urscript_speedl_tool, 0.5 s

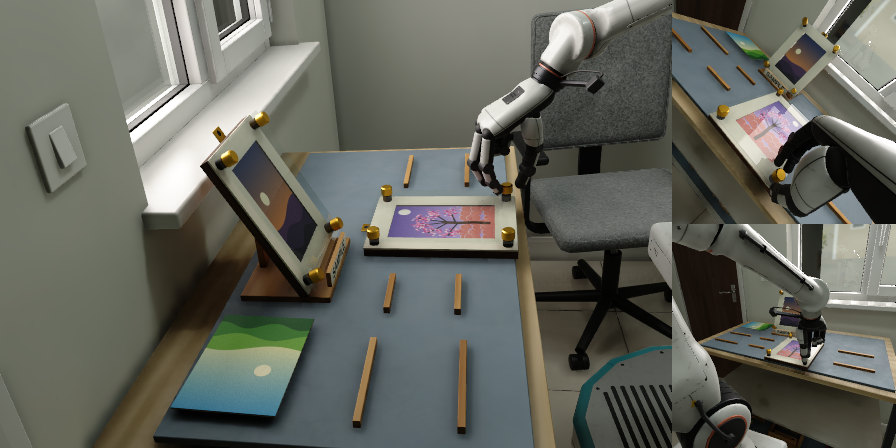R 277 559 1176, 2 100 1, -100 2 -8, 27, tips 21 42 177, 34 90 178, 9 90 178, -14 57 94, -30 56 84. Base. Camera 632, -5 47 88, 99 10 0

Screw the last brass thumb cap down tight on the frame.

speedl(in_tool([-0.003, 0.000, -0.001, 0.00, -0.03, -1.28]), a=5)
rq_move(206)
set_thumb([0.000, 0.000, 0.000])
set_index([0.000, 0.000, 0.000])
set_middle([0.000, 0.000, 0.000])
set_ring([0.000, 0.000, 0.000])
set_little([0.000, 0.000, 0.000])
set_base([0.000, 0.000, 0.000])
